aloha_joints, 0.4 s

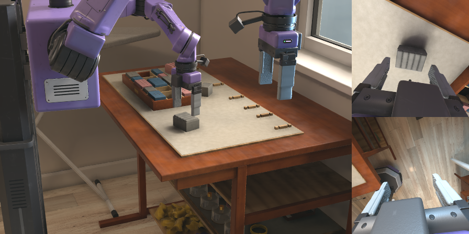R joints 151 0 -42 83 46 -90 -17, 476 -489 318, 0 0 -100, 0 -100 0, 94. L joints 96 29 75 112 -63 -91 -47, 411 45 76, 0 0 -100, -41 91 0, 86. Torso joints 688. Base. Camera 45 -1490 679, 20 91 -37, 98 -21 -1
[1.669, 0.515, 1.307, 1.957, -1.100, -1.596, -0.818, 0.92, 2.632, 0.004, -0.736, 1.449, 0.800, -1.564, -0.302, 1.00, 0.688, 0.000, 0.000, 0.000]

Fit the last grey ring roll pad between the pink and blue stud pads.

[1.625, 0.504, 1.273, 1.940, -1.172, -1.546, -0.832, 0.92, 2.633, 0.004, -0.737, 1.451, 0.800, -1.563, -0.303, 1.00, 0.688, 0.000, 0.000, 0.000]
